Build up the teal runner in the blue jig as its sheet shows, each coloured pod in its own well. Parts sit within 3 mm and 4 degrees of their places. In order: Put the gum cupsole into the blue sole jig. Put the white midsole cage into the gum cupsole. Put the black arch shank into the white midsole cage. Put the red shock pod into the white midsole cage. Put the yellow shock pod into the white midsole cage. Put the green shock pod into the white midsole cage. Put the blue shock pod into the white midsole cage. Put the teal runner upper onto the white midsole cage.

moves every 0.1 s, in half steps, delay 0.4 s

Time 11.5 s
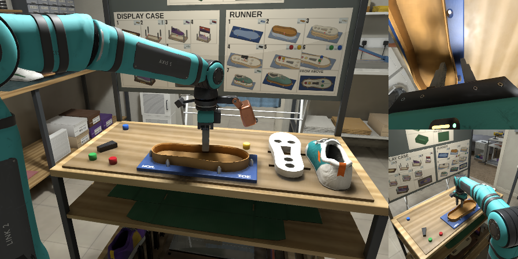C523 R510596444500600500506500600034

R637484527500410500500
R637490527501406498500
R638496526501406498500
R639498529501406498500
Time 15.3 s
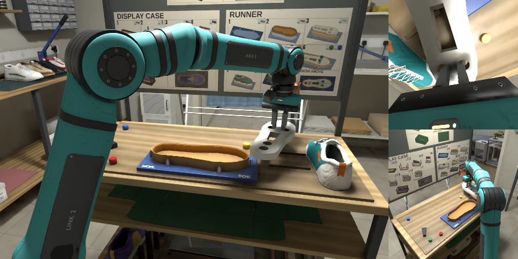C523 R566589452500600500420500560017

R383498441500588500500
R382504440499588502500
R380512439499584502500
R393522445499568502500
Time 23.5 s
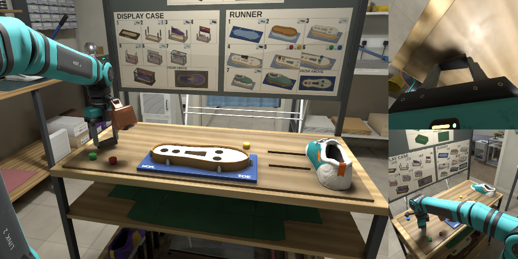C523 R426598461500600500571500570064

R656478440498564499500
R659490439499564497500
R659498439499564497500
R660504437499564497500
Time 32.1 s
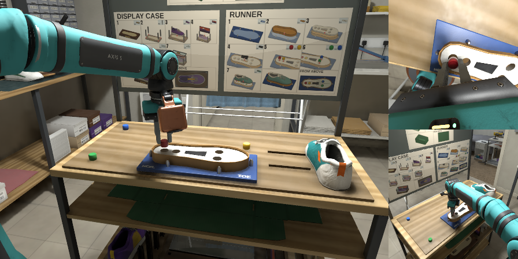C523 R477591438500600500596500529023

hold
hold
hold
hold
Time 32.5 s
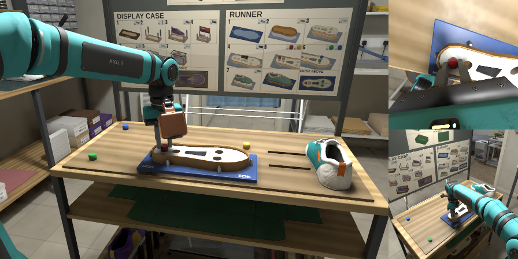C523 R477597439500600500596500529023

R498498499500500500510
R498498499500500500508
hold
hold
R501486498
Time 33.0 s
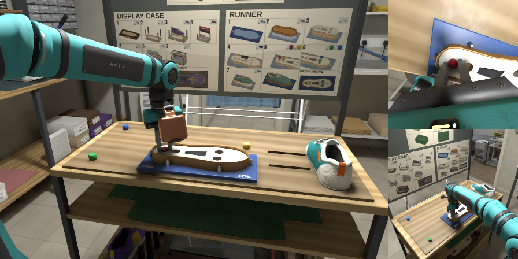C523 R477598439500600500596500529027

R506468499
R529452507
R566446519
R607454534
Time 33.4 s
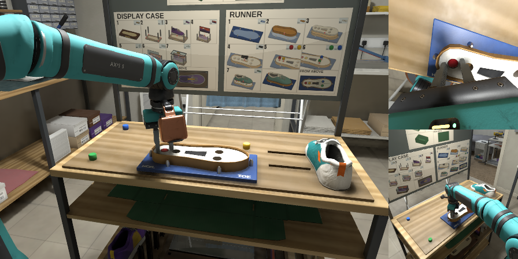C523 R477598439500600500596500529031

R637466542
R656480547
R664488549
R665496550
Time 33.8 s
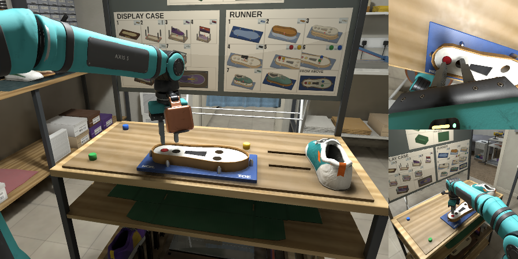C523 R486590441500600500596500529031

R665500550
R664510549
R660520547
R639534540
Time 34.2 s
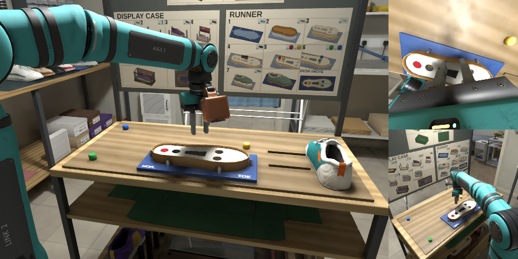C523 R511588450499600500596501529031

R605546530
R562542519
R531526508
hold
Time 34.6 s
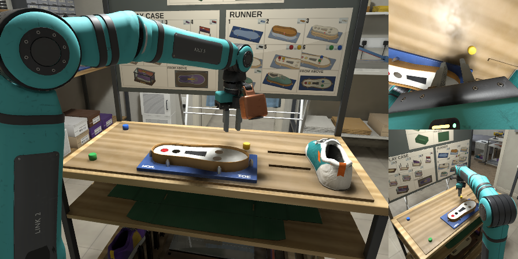C523 R538591458499600500596501529031

hold
hold
hold
hold
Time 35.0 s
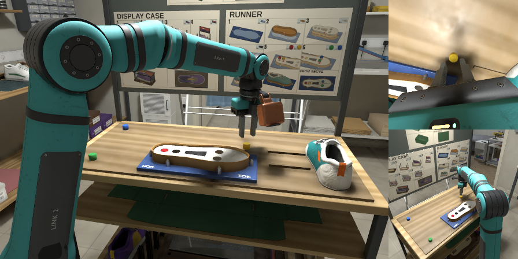C523 R546596460500600500596500529031

hold
R497496498
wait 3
R497518498500500500511
R497536498
R497546498
R497540498
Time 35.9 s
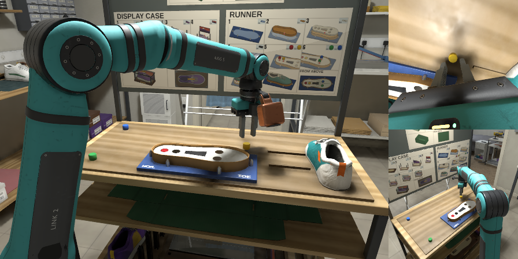C523 R546596460500600500596500529031

hold
R498510499
hold
hold
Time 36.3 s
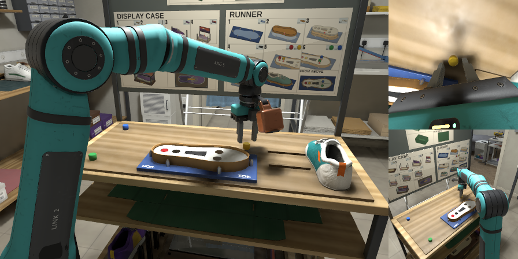C523 R545603460500600500596500529042

hold
hold
R498496496500500500473
hold
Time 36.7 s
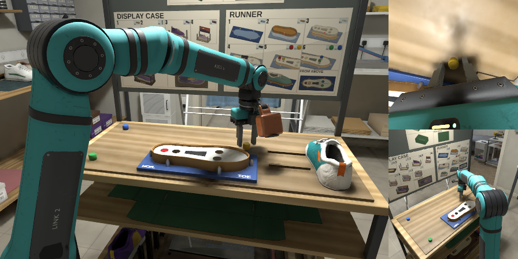C523 R545604460500600500596500529042

hold
R498498499
R498484499
R495460497
R478432490
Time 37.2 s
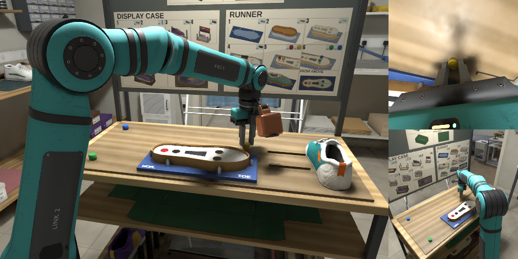C523 R545604460500600500596500529023

R451408480
R419406466
R389418454
R369444445
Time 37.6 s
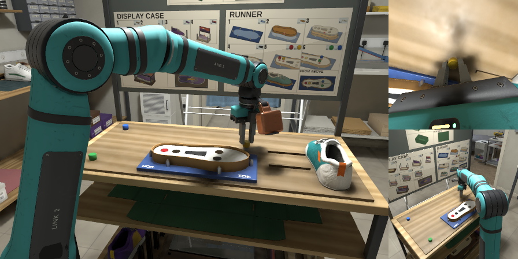C523 R545600460500600500596500529023

R355466441
R351484439
R350494438
R351504439
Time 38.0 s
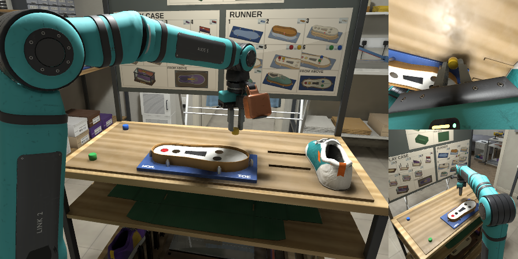C523 R529586454500600500596500529023

R353512440
R372524448
R402532460
R438532474
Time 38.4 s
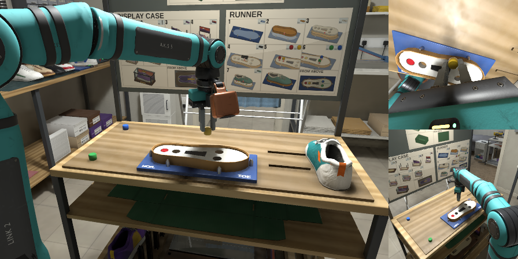C523 R505585444500600500596500529023

R468522486
hold
hold
hold
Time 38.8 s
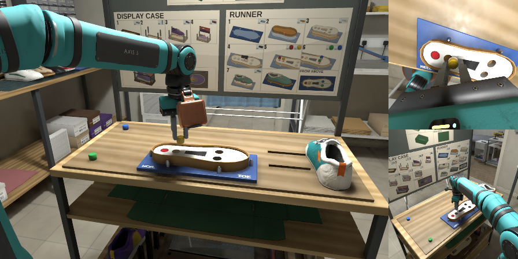C523 R487589437500600500596500529023

hold
R499510497
R499524497
R499534497
R498534499
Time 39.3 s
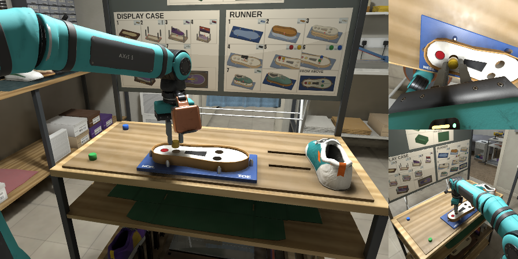C523 R486591437500600500596500529023

R498524499501500498500
hold
hold
hold
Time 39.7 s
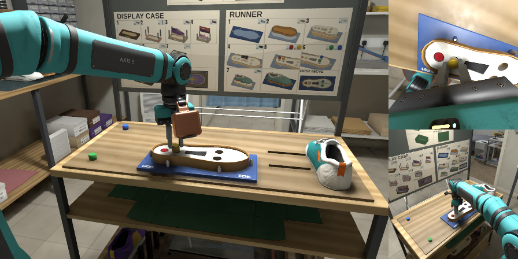C523 R486596437500600500596500529023

hold
R499498497500500500510
R499498497500500500508
hold
hold
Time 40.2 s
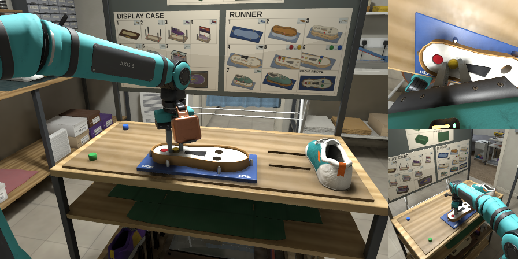C523 R486598437500600500596500529023

R497488498
R494468498
R470454502
R435448505
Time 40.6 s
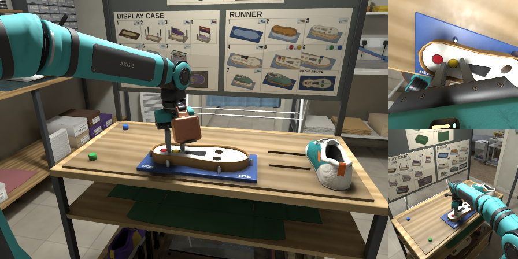C523 R486598437500600500596500529031

R393456507
R362466510
R345480511
R336488513
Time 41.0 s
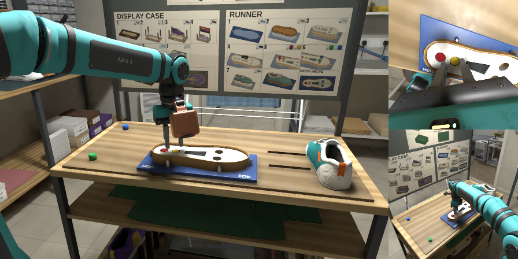C523 R482592437500600500596500529031

R334496513
R332502512
R335510512
R338522511
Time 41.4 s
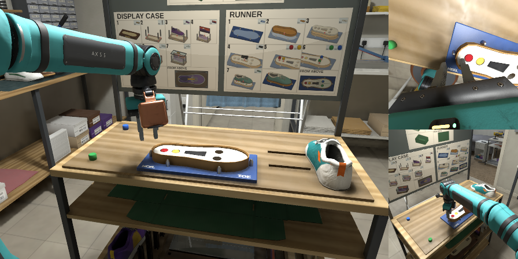C523 R455588440501600500596499529031

R360532509
R396544506
R434542502
hold
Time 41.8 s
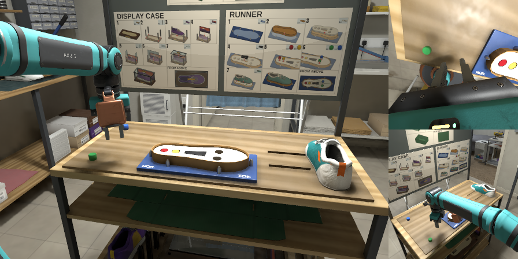C523 R432589442502600500596499529031

hold
hold
hold
hold
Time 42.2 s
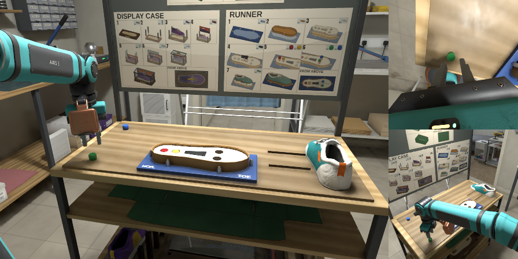C523 R418596443501600500596499529031

hold
hold
R501500498
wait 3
R501518498500500500511
R501536498
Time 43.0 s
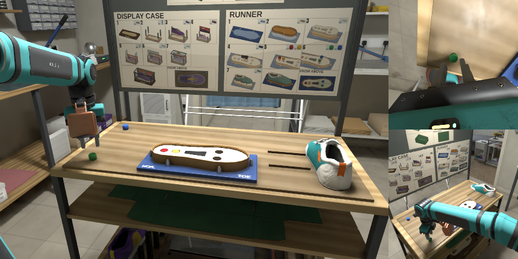C523 R418596443500600500596500529031

R500546500
R500540500
R499526497
hold
hold
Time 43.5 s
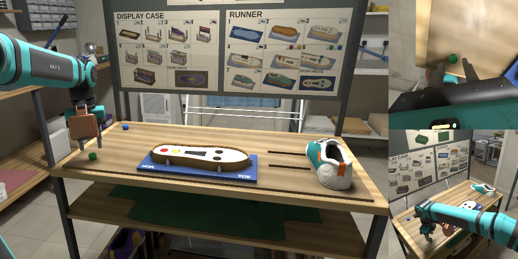C523 R418600443500600500596500529042

hold
hold
R501498498500500500473
hold
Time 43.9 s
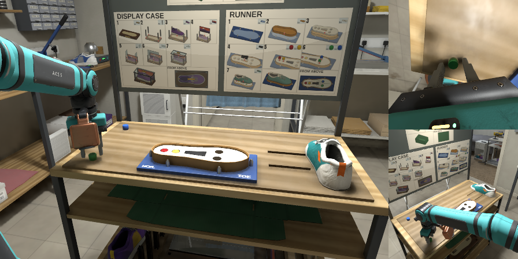C523 R418604443500600500596500529042

hold
hold
R503482499
R507456497
R530428494
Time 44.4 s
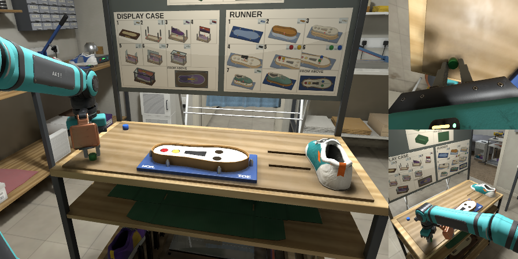C523 R418604443500600500596500529024

R568410484
R607412479
R637426472
R654446469
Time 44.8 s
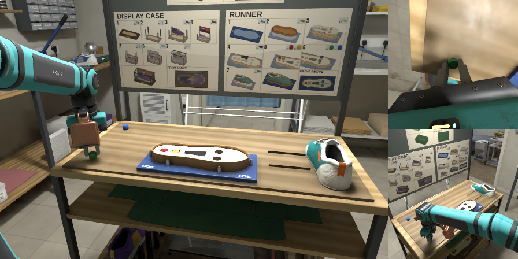C523 R419601443500600500596500529023

R664464464
R669476464
R672486464
R673494465
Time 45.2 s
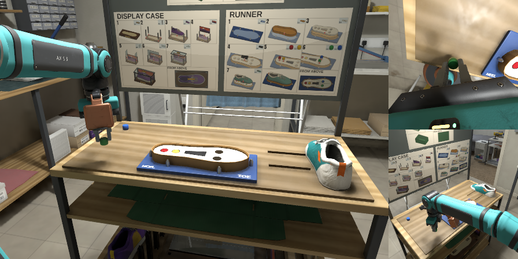C523 R436588440499600500596501529023

R673498465
R674502463
R674506463
R672512464
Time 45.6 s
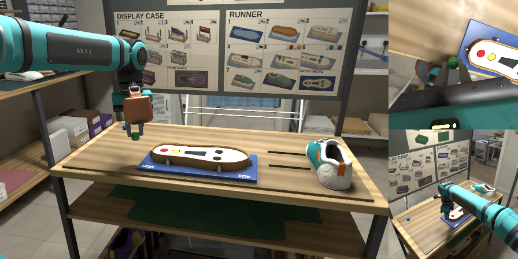C523 R463584435499600500596501530023

R669520464
R648528467
R615536474
R574534481
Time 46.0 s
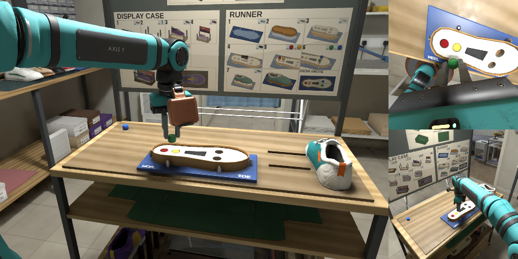C523 R491584429499600500596501529023

R540524490
hold
hold
hold
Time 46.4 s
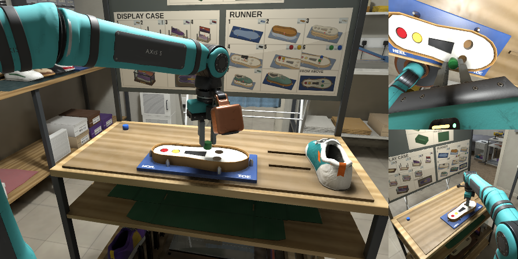C523 R514589424499600500596501529023

hold
R499510497
R499522497
R499534497
